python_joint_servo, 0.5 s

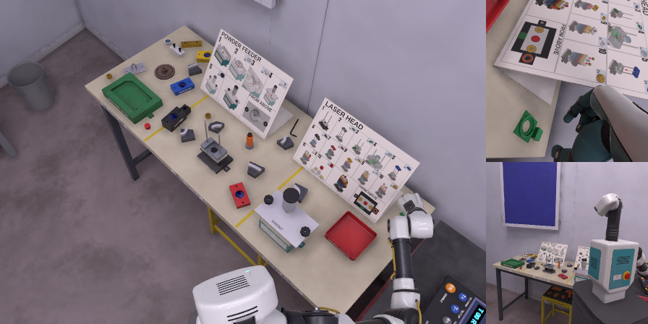R joints 10 54 85 42 -47 -36, 508 -618 109, 24 -56 -80, 92 40 0, 21, tips 15 22 124, 15 72 125, 6 43 74, -10 40 66, -21 40 59. Torso joints 390. Base. Camera -202 -12 1503, 55 0 -84, 0 -100 0
arm.servo_j([0.180, 0.950, 1.480, 0.731, -0.818, -0.636])
arm.gripper.move(0.021)
arm.move_thumb(0.015, 0.022, 0.124)
arm.move_index(0.015, 0.072, 0.125)
arm.move_middle(0.006, 0.043, 0.074)
arm.move_ring(-0.010, 0.040, 0.066)
arm.move_little(-0.021, 0.040, 0.059)
torso.move(0.390)
base.move(0.000, 0.000, 0.000)

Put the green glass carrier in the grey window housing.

arm.servo_j([0.317, 0.831, 1.222, 0.826, -0.666, -1.065])
arm.gripper.move(0.022)
arm.move_thumb(0.015, 0.021, 0.124)
